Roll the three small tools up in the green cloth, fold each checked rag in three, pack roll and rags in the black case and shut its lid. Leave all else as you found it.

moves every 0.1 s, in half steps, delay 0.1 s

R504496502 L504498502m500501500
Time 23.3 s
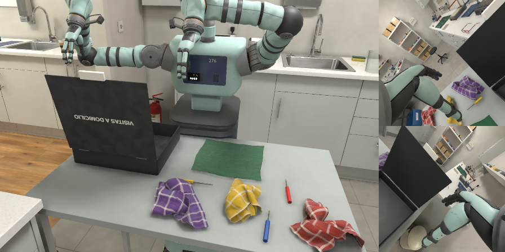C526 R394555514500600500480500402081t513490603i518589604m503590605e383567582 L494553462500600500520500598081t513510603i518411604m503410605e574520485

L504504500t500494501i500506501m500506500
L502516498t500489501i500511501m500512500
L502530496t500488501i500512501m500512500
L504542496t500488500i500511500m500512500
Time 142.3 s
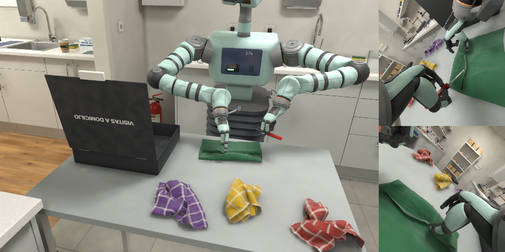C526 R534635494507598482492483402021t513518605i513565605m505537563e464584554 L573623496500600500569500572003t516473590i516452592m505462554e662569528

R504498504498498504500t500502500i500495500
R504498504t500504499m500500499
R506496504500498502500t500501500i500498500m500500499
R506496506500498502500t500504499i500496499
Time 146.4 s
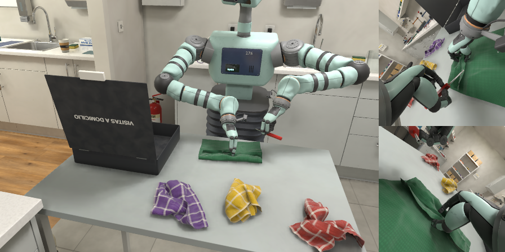C526 R541642493500596473500473404009t513524604i513554605m505536563e471590552 L573623496500600500569500572003t516473590i516452592m505462554e662569528

R500498504i501495500
R500498504496500500500t499503500i500495500
R498498504494500500500t499504500i500495500
R498500504494500500500t500504500i500494500
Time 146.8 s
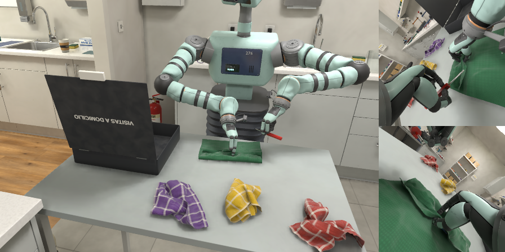C526 R541642494500595470500470405003t513527604i513549606m505536563e471591552 L573623496500600500569500572003t516473590i516452592m505462554e662569528

R500498504494500502500t500499500i501494499
R500500504494500502500i501492498
Rt500504499i501494498
Rt501510498i502490497m500500498
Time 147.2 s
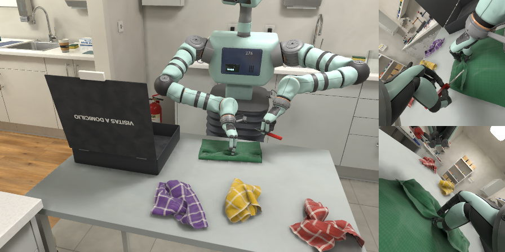C526 R541642494499594466500466406003t512526605i513547606m505536563e471592553 L573623496500600500569500572003t516473590i516452592m505462554e662569528

Rm500500497
hold
Rm500500497
hold
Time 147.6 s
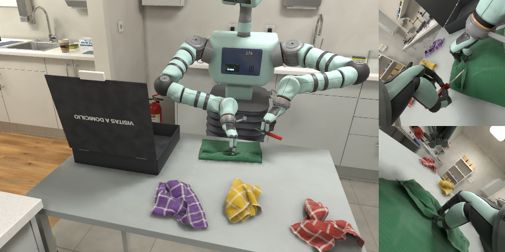C526 R541642494499594466500466406001t513528605i514548607m505537559e471592553 L573623496500600500569500572003t516473590i516452592m505462554e662569528

hold
R498498502502500498500m500500499
R498496502
R500494502504500496500
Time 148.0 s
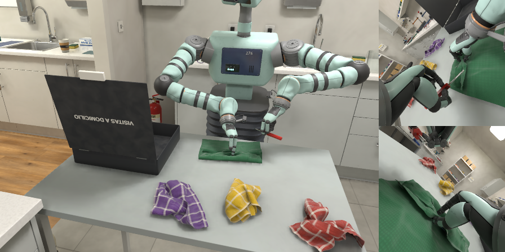C526 R540642494500594467500467406001t513529605i514547606m505537558e470592553 L573623496500600500569500572003t516473590i516452592m505462554e662569528

R500490500504500494500
R498486498504500494500i501490497e494482496
R496484498506500494500
R496484498508500494500t501507498
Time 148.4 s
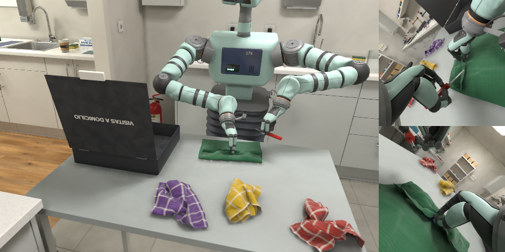C526 R540640493504596471499471404000t513530604i514542605m505537558e469589552 L573623496500600500569500572003t516473590i516452592m505462554e662569528

R496484498510500495500t500509497i501492497m500500499
R498484498510500495500t501510497i502491496
R498486498510500495500t501511497i502490496m500501498
R496486498508500496500t501512496i502489495
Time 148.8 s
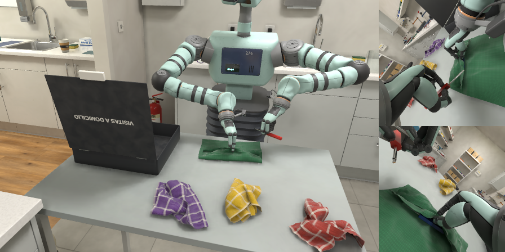C526 R540637493508597478498478402000t513530604i515542605m505537556e468586552 L573623496500600500569500572003t516473590i516452592m505462554e662569528

R496488498506502496500t501513496i501487495m500500498
R498490500506500498500t501514495m500500498
R498492500504500498500i500487494
Rt501516495i500486494m500501498
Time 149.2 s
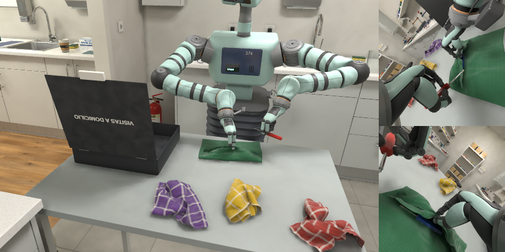C526 R540635492510598483497483402000t512531605i515541605m505537554e468584551 L573623496500600500569500572003t516473590i516452592m505462554e662569528

R500498502500500500500
hold
Ri502485493
Rt502516494
hold
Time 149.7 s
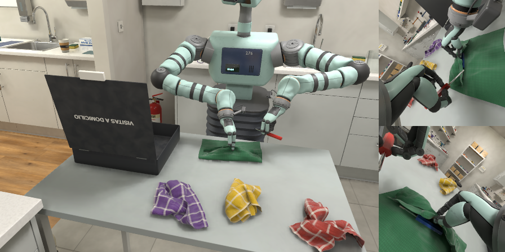C526 R540636492510598483497483402000t511532605i514542605m505538553e468584551 L573623496500600500569500572003t516473590i516452592m505462554e662569528

hold
R498496500502500498500
R496494498504500494500
R494492494506502492500
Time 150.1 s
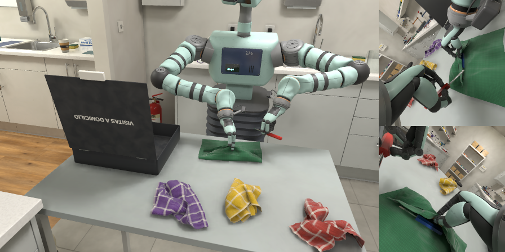C526 R539635491511598484496485401000t511532605i514542605m505538553e467583551 L573623496500600500569500572003t516473590i516452592m505462554e662569528

R495492490509502490500
R493490488511502489500
R491488483511502487500
R491490481513500485500
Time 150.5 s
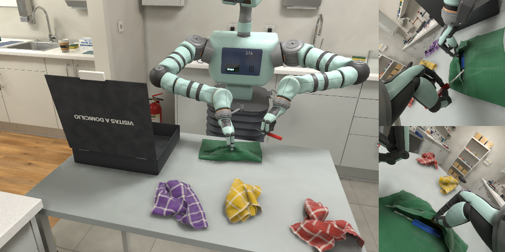C526 R538634488520598492494493400000t511532605i514543605m505538553e466581551 L573623496500600500569500572003t516473590i516452592m505462554e662569528

R491492483513500485500
R491494483513502483500
R491496481511502483500
R491498481511502485500
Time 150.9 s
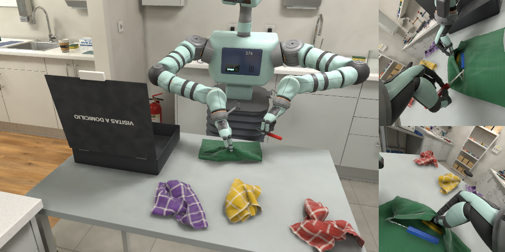C526 R537633484532595502493504400000t511532605i514543605m505538553e465580552 L573623496500600500569500572003t516473590i516452592m505462554e662569528

R491498481513502485500
R493500482513502485500
R493502482511502485500
R491506483511502483500
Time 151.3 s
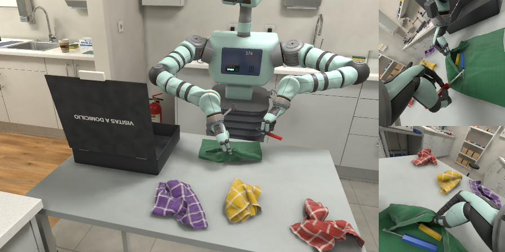C526 R536634480543590510493515401000t512532605i514543605m505538553e466581551 L573623496500600500569500572003t516473590i516452592m505462554e662569528

R491508483511502485500
R493508484511504485500
R493510484511504485500
R495510486511504487500
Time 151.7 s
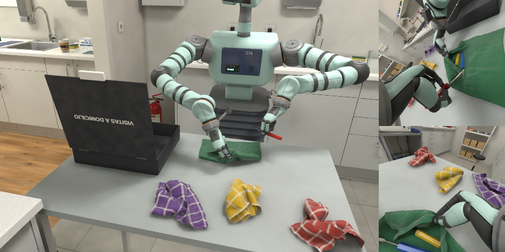C526 R535636476554582517493525403000t512532605i514543605m505538553e469584551 L573623496500600500569500572003t516473590i516452592m505462554e662569528

R495508490509504488500
R496506494504502492500
R496502496502500494500
R498500500502500498500
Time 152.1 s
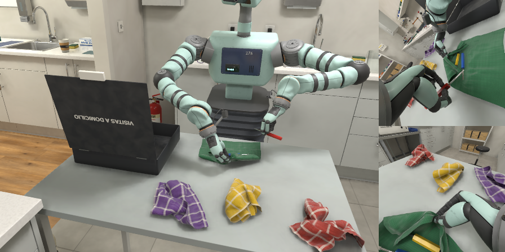C526 R534638473560577521494530405000t512532605i514543605m505538553e471586550 L573623496500600500569500572003t516473590i516452592m505462554e662569528

R500498502
hold
hold
hold
R498502500
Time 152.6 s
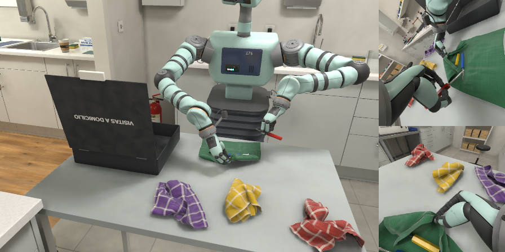C526 R534638473560577521493531405000t512532605i514543605m505538553e471586550 L573623496500600500569500572003t516473590i516452592m505462554e662569528

R498508498
R498510496
R498510496
hold
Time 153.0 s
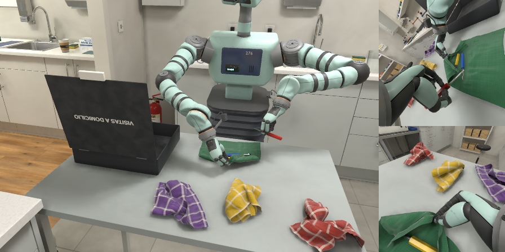C526 R534641472560577521493531405000t512532605i514543605m505538553e473588550 L573623496500600500569500572003t516473590i516452592m505462554e662569528

hold
hold
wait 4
Rt502513495i502487494m500499501
Rt502503498i501498498m500499504
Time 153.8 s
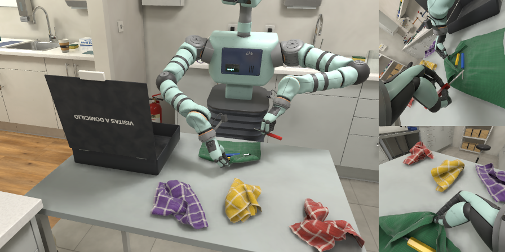C526 R534641472560577521493531405000t512532605i516542605m505538553e473588550 L573623496500600500569500572003t516473590i516452592m505462554e662569528

Rt501492500i498511500m500500505
Rt501488500i495516500m500499507
Rt501487501i496516500m500499506
Rt500493500i498508500
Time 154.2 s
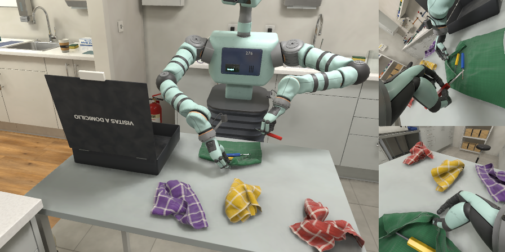C526 R534641472560577521493531405011t513522604i514556605m505536560e473588550 L573623496500600500569500572003t516473590i516452592m505462554e662569528

R500496504
hold
hold
hold
hold
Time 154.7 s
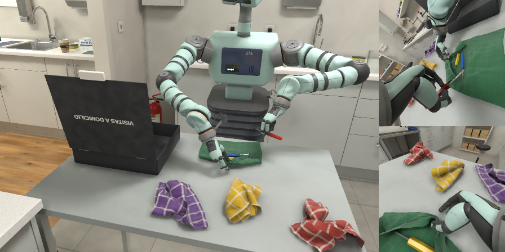C526 R534641472560577521493531405015t513520604i513559605m505536562e473588550 L573623496500600500569500572003t516473590i516452592m505462554e662569528

hold
R500494502
R500488502
R500480504
R500474504
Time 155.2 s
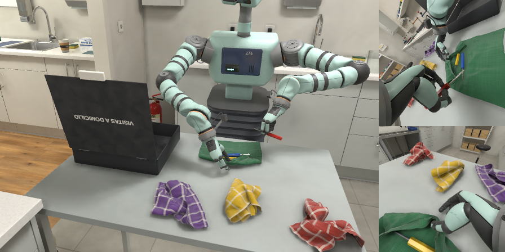C526 R534640472560577521493531405015t513520604i513559605m505536562e473587550 L573623496500600500569500572003t516473590i516452592m505462554e662569528

R496468506e492480498
R492462508e486476499
R494468508
R496484506
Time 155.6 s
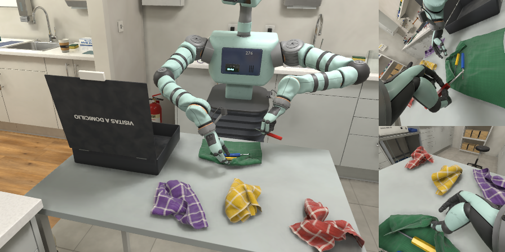C526 R533633473560577521493531405015t513520604i513559605m505536562e469582550 L573623496500600500569500572003t516473590i516452592m505462554e662569528

hold
hold
R500494508500502502500
R497492512498506506500
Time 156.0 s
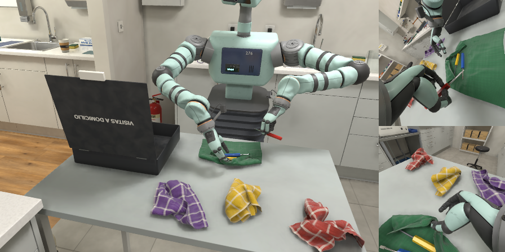C526 R532632473560578521493531405015t513520604i513559605m505536562e469582550 L573623496500600500569500572003t516473590i516452592m505462554e662569528

R493490516495508510500
R491490519495510516500
R489488523495512520500
R490486527493514522500
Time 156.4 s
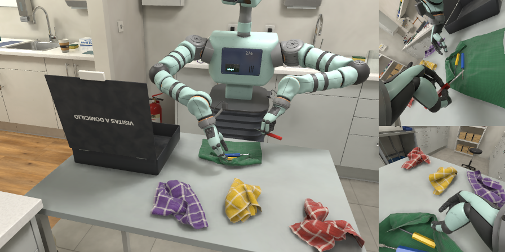C526 R531631476553584514483526405015t513520604i513559605m505536562e465577551 L573623496500600500569500572003t516473590i516452592m505462554e662569528

R490486529493516524500
R488486529493516524500
R488488529493516524500
R488488527493516524500
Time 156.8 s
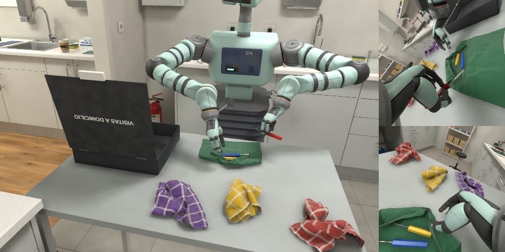C526 R528629482538592503468516407015t513520604i513559605m505536562e462571551 L573623496500600500569500572003t516473590i516452592m505462554e662569528

R490492527495518522500
R490496525497520520500
R491502523499522520500
R491506523501522520500
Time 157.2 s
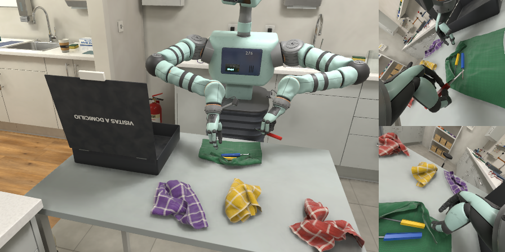C526 R525628487523597494453506412015t513520604i513559605m505536562e465568550 L573623496500600500569500572003t516473590i516452592m505462554e662569528

R491506523501522520500
R493506524499522520500
R492506526499522522500e533488482
R491506523501522520500e535488482
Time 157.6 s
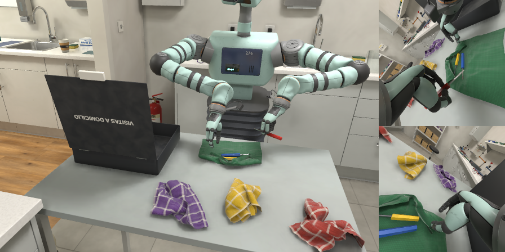C526 R522630491506599491438497421015t513520604i513559605m505536562e471566546 L573623496500600500569500572003t516473590i516452592m505462554e662569528

R491504519499518518500
R493504518499514514500
R495502514499512510500
R497500510500508508500
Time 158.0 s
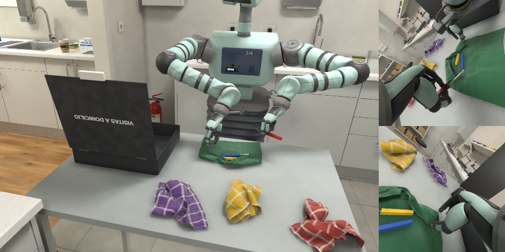C526 R520632495493599490429488430015t513520604i513559605m505536562e476565544 L573623496500600500569500572003t516473590i516452592m505462554e662569528

R498498506
R498498504500502502500
hold
hold
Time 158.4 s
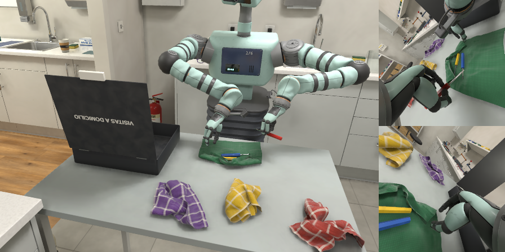C526 R520632496489599490428485432015t513520604i513559605m505536562e477564543 L573623496500600500569500572003t516473590i516452592m505462554e662569528

hold
hold
R500498502
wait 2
R500502502
R500506500
R500508496500498500500
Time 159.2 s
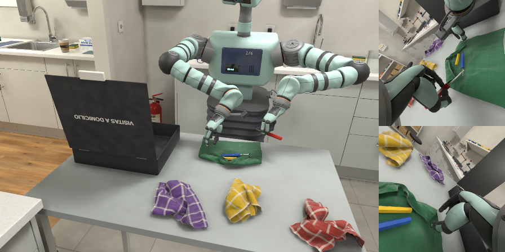C526 R520633495489599490428486432015t513520604i513559605m505536562e478565543 L573623496500600500569500572003t516473590i516452592m505462554e662569528

R500510494
R500512494500498500500
R502516494500496500500
R502520494
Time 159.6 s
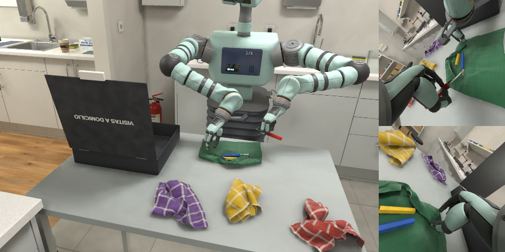C526 R520637494489599491429486431015t513520604i513559605m505536562e479568543 L573623496500600500569500572003t516473590i516452592m505462554e662569528

R500518494500498498500
R500516496500498498500
R500514500
R500510502
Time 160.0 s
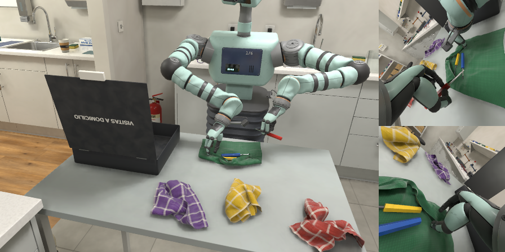C526 R521641492490599491430487430015t513520604i513559605m505536562e479572543 L573623496500600500569500572003t516473590i516452592m505462554e662569528

R500504502
R500500502
hold
hold
R498498502498500502500t500504500i500496500
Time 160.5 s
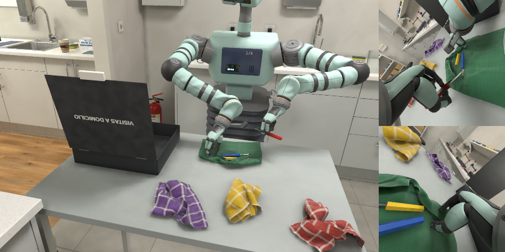C526 R521642492490599491430486430015t513520604i513559605m505536562e480572543 L573623496500600500569500572003t516473590i516452592m505462554e662569528

R496498500
R496498500498500502500t500504500i500496500
R496496500496500504500t500504500i500495500
hold
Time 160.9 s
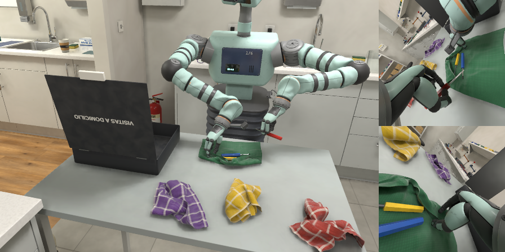C526 R520642491488599489430483430009t513524604i513554605m505536562e480573543 L573623496500600500569500572003t516473590i516452592m505462554e662569528

R498498500498500502500t500503500i501495500
R496498500498500502500t500503500i501495500
R496498500498500502500t500503500i501495500
R496498500496500504500t499504500i500495500
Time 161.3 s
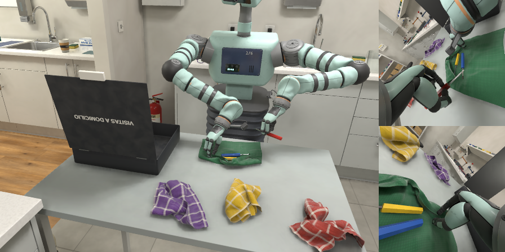C526 R519643491486598487431481430002t513528604i514548605m505536562e481573543 L573623496500600500569500572003t516473590i516452592m505462554e662569528

Ri500495500
Rt500504500i501495499
Rt500504500i501494499
Rt500504500
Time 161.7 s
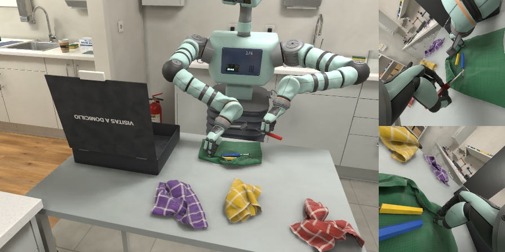C526 R519643491485598486431479431000t513531605i514544605m505536562e481573543 L573623496500600500569500572003t516473590i516452592m505462554e662569528

Rt500505500
Rt500506500i500495499
Rt500507499
Rt500507499i500498499
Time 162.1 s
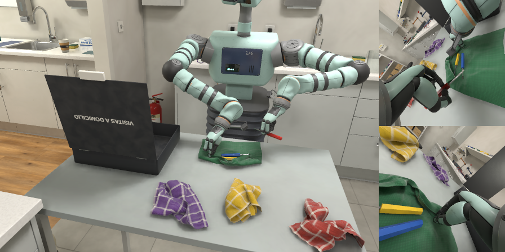C526 R519643491485598486431479431000t512532606i514543605m505536562e481573543 L573623496500600500569500572003t516473590i516452592m505462554e662569528

Rt501510497i501493498
Rt501514495i502487495m500500498
R498494502t502518493i503483493m500500497
R498492502
R498488500i503484493m500500497
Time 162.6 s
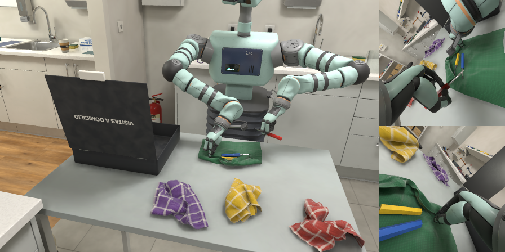C526 R519642490485598486431479431000t512533606i514543605m505536559e481573543 L573623496500600500569500572003t516473590i516452592m505462554e662569528

R498486500
R496484500500498498500m500500497
R494482500500494496500
R494482500502492492500m500500497
